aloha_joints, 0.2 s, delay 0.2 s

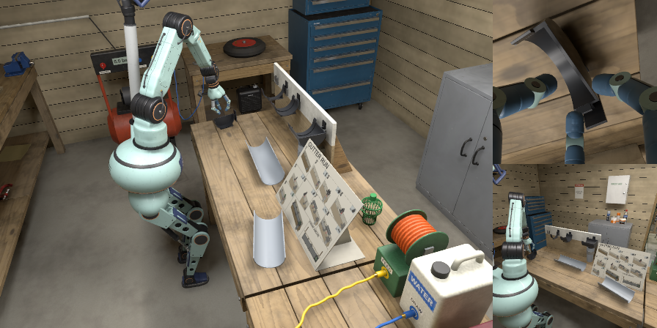R joints -44 27 116 -28 25 28, 340 313 111, 17 3 -98, 75 64 15, 36, tips 0 -26 147, 23 13 147, -22 13 147. Torso joints 261. Base. Camera 27 -1544 1068, 18 79 -58, 96 -27 -6
[-0.763, 0.476, 2.022, -0.496, 0.432, 0.491, 0.26, 0.000, -0.026, 0.147, 0.023, 0.013, 0.147, -0.022, 0.013, 0.147, 0.261, 0.000, 0.000, 0.000]

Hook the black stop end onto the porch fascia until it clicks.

[-0.742, 0.601, 2.001, -0.627, 0.337, 0.614, 0.26, 0.000, -0.027, 0.147, 0.023, 0.013, 0.147, -0.023, 0.013, 0.147, 0.261, 0.000, 0.000, 0.000]
